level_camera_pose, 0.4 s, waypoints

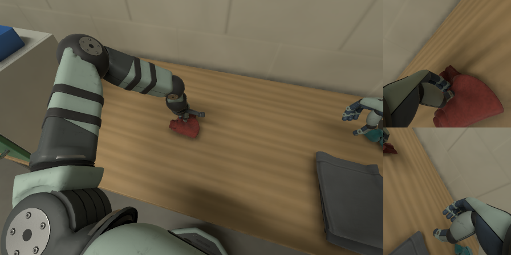R 439 399 293, 0 100 -1, 0 1 100, 36, tips 13 15 104, 18 63 106, 3 63 105, -11 64 102. L -28 615 473, -1 99 -16, -11 -16 -98, 0, tips 15 -39 101, 17 -52 105, 4 -50 105, -11 -46 103. Base. Head 26 54. Camera 652, 0 82 58, 100 0 0
R610600323500600499500501600036t500500500i500500500m500500500r500500500 L493654368499599484489484402000t500500500i500500500m500500500r500500500 B500500500 E500500

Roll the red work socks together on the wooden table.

L493654371499600494487494401000t499498499i501508497m499503499r500496499
